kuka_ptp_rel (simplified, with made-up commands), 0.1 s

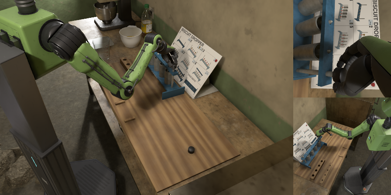R joints 25 15 100 -84 -34, 600 -313 225, 10 -55 -83, 94 33 -10, 30, tips 15 24 124, 24 70 125, 6 69 126, -10 40 66. Torso joints 887. Base. Camera -378 -855 969, 60 45 -66, 60 -80 0

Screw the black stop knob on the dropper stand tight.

PTP_REL {A1 0.56, A2 0.07, A3 -0.56, A4 -0.68, A5 2.35}
GRIP(25.4)
SET_thumb({thumb_x 0.0, thumb_y 1.3, thumb_z 0.0})
SET_index({index_x -1.0, index_y 1.5, index_z 0.1})
